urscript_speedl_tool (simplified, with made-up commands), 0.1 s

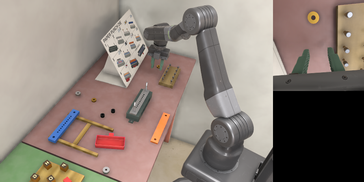R 176 859 1229, 0 100 -1, 93 0 -37, 38. Base. Camera 908, 5 65 76, 100 -7 0

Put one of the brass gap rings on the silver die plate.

speedl(in_tool([0.190, -0.013, 0.017, 0.00, 0.00, 0.00]), a=5)
rq_move(166)
set_base([0.000, 0.000, 0.00])
